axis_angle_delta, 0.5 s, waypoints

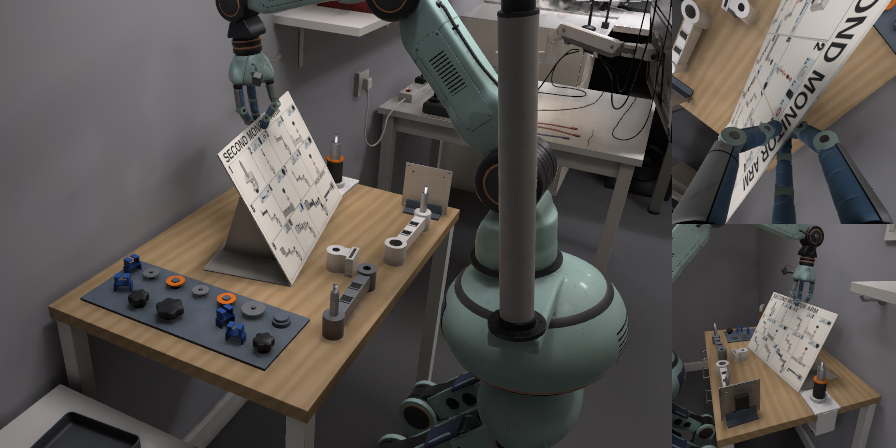R 521 -37 1037, -14 -3 -99, 97 21 -14, 0, tips 0 -11 146, 5 4 147, -6 4 146. Base. Camera -209 1096 1529, 37 -79 -48, -89 -45 5

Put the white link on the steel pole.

position: 2.5 0.7 0.1; rotation: 0.03 -1.00 0.05 0.1; gripper: 0.1; thumb: 0.0 1.2 -0.6; index: -1.7 -1.0 -1.2; middle: 1.5 -1.0 -1.1
